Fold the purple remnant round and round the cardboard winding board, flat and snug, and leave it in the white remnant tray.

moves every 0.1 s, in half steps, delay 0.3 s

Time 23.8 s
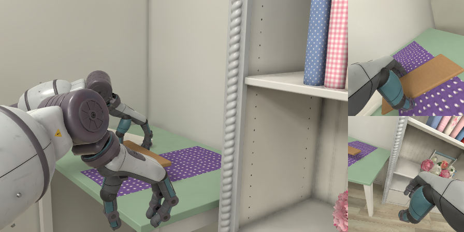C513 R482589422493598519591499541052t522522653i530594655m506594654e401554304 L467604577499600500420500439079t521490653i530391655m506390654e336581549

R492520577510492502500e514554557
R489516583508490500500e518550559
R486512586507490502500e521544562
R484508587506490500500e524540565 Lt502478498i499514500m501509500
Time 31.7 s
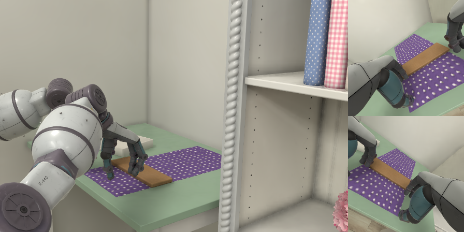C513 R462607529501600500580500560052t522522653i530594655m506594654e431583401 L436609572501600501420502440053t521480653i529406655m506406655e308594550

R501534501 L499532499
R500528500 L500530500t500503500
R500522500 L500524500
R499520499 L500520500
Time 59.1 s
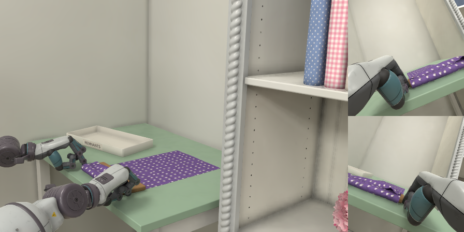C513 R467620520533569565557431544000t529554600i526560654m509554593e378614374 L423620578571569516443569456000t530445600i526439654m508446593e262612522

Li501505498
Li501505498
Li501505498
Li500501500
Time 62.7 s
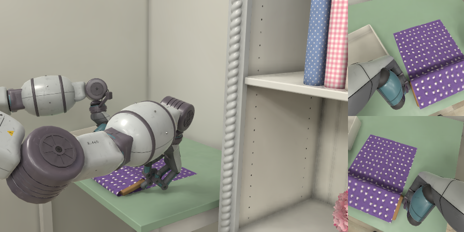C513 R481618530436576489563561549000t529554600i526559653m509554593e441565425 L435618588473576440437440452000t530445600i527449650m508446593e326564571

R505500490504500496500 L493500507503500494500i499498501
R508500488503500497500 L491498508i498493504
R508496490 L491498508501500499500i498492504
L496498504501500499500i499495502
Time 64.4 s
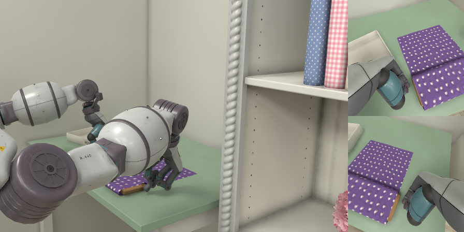C513 R483619528443582495568551553000t529554600i526559653m509554593e439570416 L434618590482582446432450447000t529446600i526440654m508446593e323579560

hold
R499496493508500488500 L492496500509502489500e476522489
R497492484518502475500 L485490498518500475500
R486492475529502463500 L475492487527500465500
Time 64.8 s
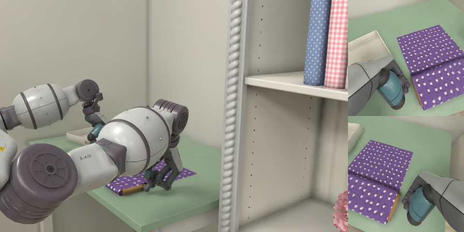C513 R483619527443582495568551553000t529554600i526559653m509554593e439570416 L434618590481582446432450447000t529446600i526440654m508446593e327582555

R474492475536500454500 L471492480535500455500e381572464
R467498476541500447500 L469498477541500447500e347560477
R466502477544500444500 L469502477542500443500e336550474
R466504477545498446500 L467506473542502443500e354550446
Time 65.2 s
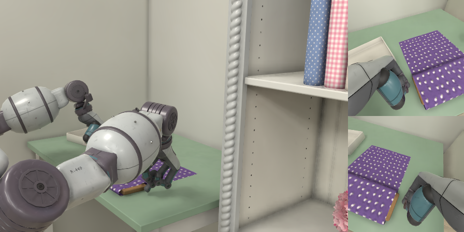C513 R483618525457590506575532558000t529554600i526559653m509554593e437576403 L432617590495590457425468442000t529446600i526440654m508446593e316591551

R467508476544498447500e413556401 L467510470541502444500
R470510476542500448500e396562424 L472508472538500447500
R470514479539500451500e373576453 L473512473535500449500
R469518487532500460500 L479518476530500459500
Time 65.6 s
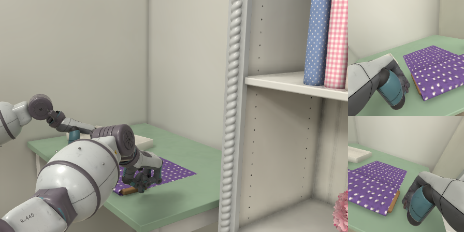C513 R477618521495594535578482560000t529554600i526559653m509554593e424589377 L427618587532594487422518440000t529446600i526440654m508446593e284603543

R473518497523500471500 L488518478523500469500
R480514508515500481500 L501512477514500479500
R487512512 L509510481
R492508512 L512506486
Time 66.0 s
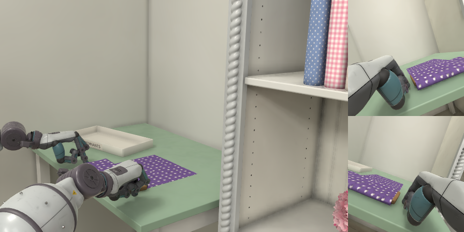C513 R472619518525577559564442550000t529554600i526559653m509554593e400603366 L422619582562577510435558451000t529446600i526440654m508446593e266611525

R495502510 L509502492
R494502505 L503502494
hold
Li500501500
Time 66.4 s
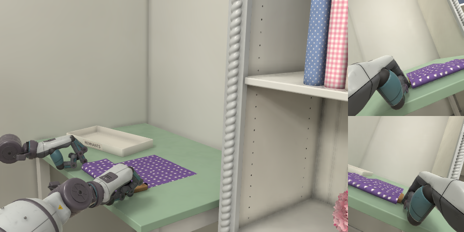C513 R469621520531571564559433546000t529554600i526559653m509554593e390609369 L423620579569571514441567455000t529446600i526440654m508446593e265613519

hold
hold
R500492506494500508500 L506492497492500510500
R502482509485500519500 L508482500485500519500i500502499
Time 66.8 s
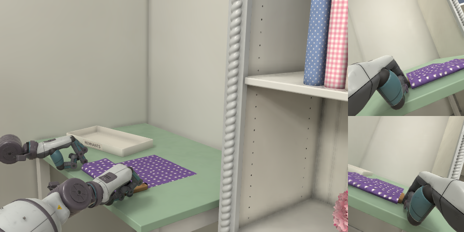C513 R469621520531571563559433546000t529554600i526559653m509554593e389609370 L423620578569571514441567454000t530445600i526440654m508446593e265613518

R500470506479500530500 L506472497479500527500
R493468501474500537500 L500468492473502535500i500501500
R485464495468498542500 L492464488467502541500i499499501
R479464492464498546500 L488462487464500546500
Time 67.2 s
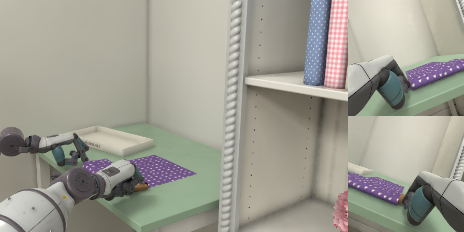C513 R469619521525578558565442550000t529554600i526559653m509554593e396606369 L424618579562578509436558450000t530445600i526441653m508446593e268613520

R478466490462498548500e589438536 L485464484462500548500i500502499
R478468490462498548500e577446546 L484468482464502546500
R478472490464498549500e564454556 L484472482464502546500
R479476492464498549500 L488476484464502549500
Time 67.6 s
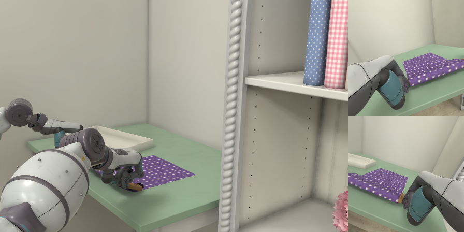C513 R465612518499593538577477559000t529554600i526559653m509554593e416593370 L420611576536593489423523440000t530445600i526440654m508446593e276608532

R485478495464498546500 L495476488462502548500i499500500
R492484500464498546500 L499482493464500546500
R498490507464498546500 L506488497465500545500e588448544
R506492513465500545500 L514492504465502545500i500501500e579432558
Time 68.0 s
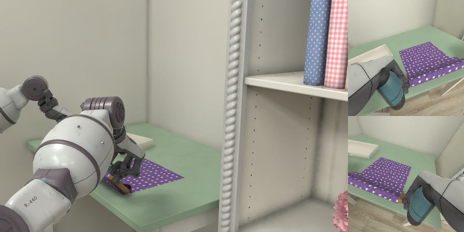C513 R461607514466593513578520560000t529554600i526560654m509554593e430583381 L415606572504593464423480440000t529446600i526441653m508446593e291600546

R517498522468500542500 L525498515468502542500e576418566
R528502531471498540500 L533502524470500538500e576412560
R532506533474498534500i500498499 L537506529473500533500e576416545
R533506530480498526500e521444586 L537506529480500526500i500501500e571424533
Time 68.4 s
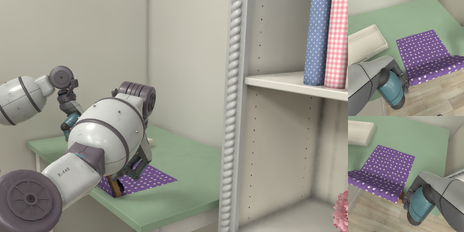C513 R461605514437577491565558549000t529554600i526560654m509554593e437576398 L416604572475577442436442450000t530445600i526440654m508446593e308589556

R531506526487500515500i500500499e523444561 L533506527488500516500i500501500e554438524
R534504526494500505500i500502500e515456549 L531506526e540448520
R534510529i499503501e506468548 L534510529i499500500e533454516
R534518529i500501501 L535516530501498499500i500499500e535462506
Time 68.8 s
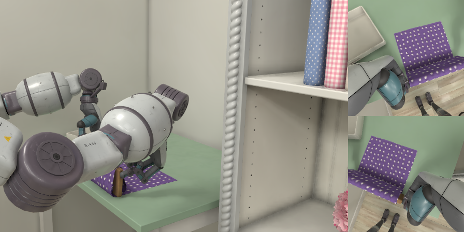C513 R468606519421558479548579538000t529554600i526557652m509554593e442566419 L423605577459558429451421463000t530446600i526442653m508446593e324571566

R533524527505500493500i499505502 L533524527507498493500
R529528523511500485500i500501500 L529528523512498486500
R523530517514500479500i500499499 L522530515515500481500i499498501
R516530512517500477500i500499499 L515532511518500475500i499497501
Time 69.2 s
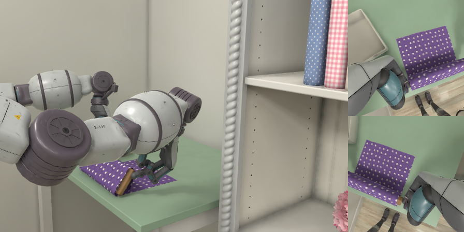C513 R475609525421557478547580537000t529554600i526560653m509554593e443558430 L430608583459557429452420464000t530445600i526441653m508446593e334561569

R510530508520502474500i501492497 L510532508520500474500
R504528504521502473500i500498500 L504528504520500474500i500502499
R503516500518500478500i502491497e488540451 L501516501517498480500
R501506499512500486500i501494498 L499506499511498485500
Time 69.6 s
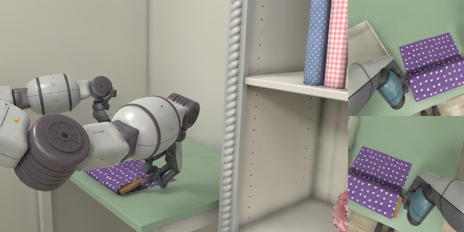C513 R480616529430570484558568545000t529554600i526560653m509554593e443560429 L435615587468570436441433455000t530445600i526439654m508446593e332563569

R502502496506500492500i501492496 L497500503508500490500
R502502493504500496500i501495497 L494502505503500494500i500499500
R508500490503500497500i499504502 L492500510502500496500
R511498488503500497500i498509504 L491498511502500496500
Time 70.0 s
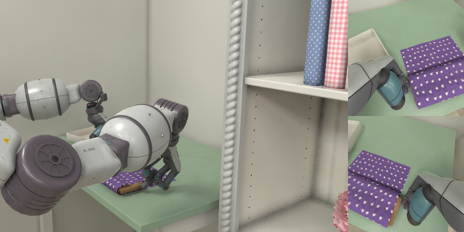C513 R481619530441580493567553552000t529554600i527552651m509554593e441568419 L436619588479580444433446448000t529446600i526441653m508446593e322570569

R506496492i498508504
L497500500
L500500500
Ri500501500
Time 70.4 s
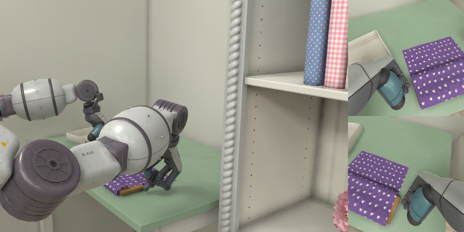C513 R483619527443582495568551553000t529554600i526556652m509554593e441569416 L434618590481582446432449447000t529446600i526441653m508446593e318571570

hold
Ri500499500
R496498493505502493500 L496498498506502495500
R490496480514506482500i500499500 L489496499514504482500
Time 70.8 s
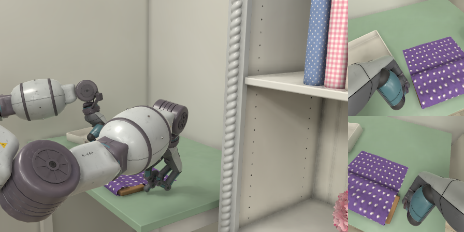C513 R483619527443582495568551553000t529554600i526559653m509554593e441569415 L434618590481582446432449448000t529446600i526441653m508446593e318571570

R480496469521506470500 L480494496523504471500
R474492472530502459500i500501500 L472492487530502459500
R470494476538500449500 L470496479537500448500
R467500476541500444500 L466502477541500444500e351546479
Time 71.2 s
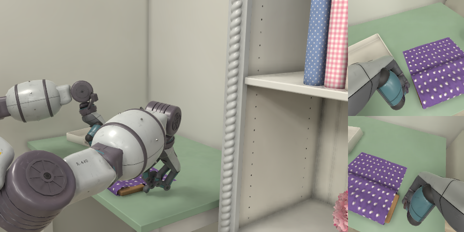C513 R482619525451587502573541554000t529554600i526559654m509554593e440571409 L433619591487587452427459446000t529446600i526441653m508446593e313573570

R466504477542500443500 L467504476541500444500e357538470
R467506479542500445500e429548397 L469506474538500444500e375544451
R467510479539500448500i500502501 L470510476537500445500e389542444
R470510479539498451500 L470512476537502448500e409552423
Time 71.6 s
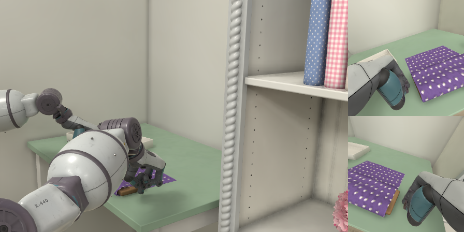C513 R477618521487595527581494559000t529554600i526559653m509554593e431582383 L428618588522595479420506441000t529446600i526441653m508446593e286583567

R470514482536498454500i500501500 L473514476533502453500e434572392
R471518491526500463500 L483520475526500463500e466574388
R476518503518502475500 L497518476517500474500
R484514512511502485500 L507514481509500486500
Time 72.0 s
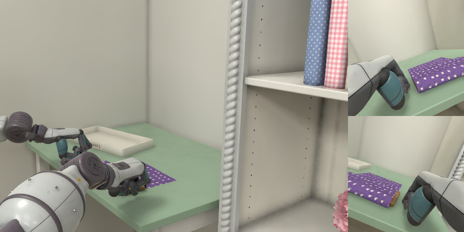C513 R472619517520582554569449551000t529554600i526560654m509554593e413594365 L423618583557582503430551450000t529446600i526441653m508446593e262592556

R488512514i499502501 L509512486
R494504511 L508504490501498499500
R495502507i500501500 L506502492
R497502503 Li500498501
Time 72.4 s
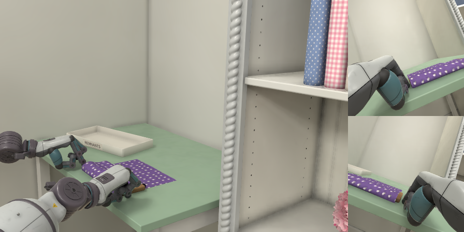C513 R467621518533571562560433544000t529554600i526559653m509554593e392607366 L423620579569571512439566456000t529446600i526441653m508446593e258603538

R497502503
hold
Ri499502501 Li500501500
R497500503500500503500 L503500497499500501500
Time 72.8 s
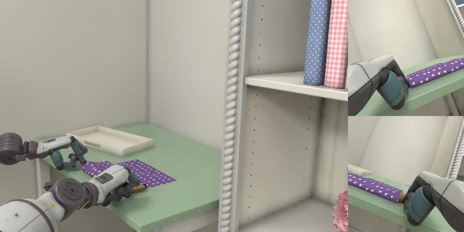C513 R467621519533571562560433544000t529554600i526559653m509554593e390608368 L423620578569571513440567456000t529446600i526440654m508446593e259605535

R500492506495500510500 L506494497494500508500
R502484509488498516500i499500500 L508484500488500516500
R501472507482498527500i500499500 L506472500479500527500i500502499
R494470503474500537500 L499468496473502535500
R486464496468500542500 L492464491468502542500i500503499
